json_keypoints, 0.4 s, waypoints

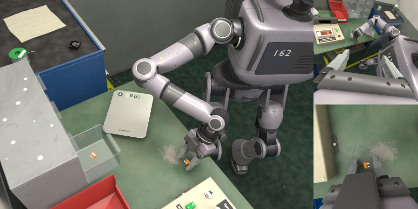R 392 -378 17, 22 -41 -88, -87 -49 1, 42. L 362 28 425, -22 -78 -59, -97 12 21, 94. Camera 842 -561 912, -62 9 -78, 7 100 5
{"right": {"points": [365.7, -328.3, 123.3, 419.7, -362.8, 17.1, 365.3, -393.3, 17.6]}, "left": {"points": [388.4, 120.8, 496.3, 306.5, 34.5, 437.1, 417.3, 20.9, 413.6]}}

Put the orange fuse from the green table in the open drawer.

{"right": {"points": [363.7, -325.9, 123.3, 404.5, -366.6, 16.8, 376.4, -382.6, 17.0]}, "left": {"points": [388.7, 120.5, 496.2, 306.8, 34.2, 437.0, 417.5, 20.6, 413.6]}}
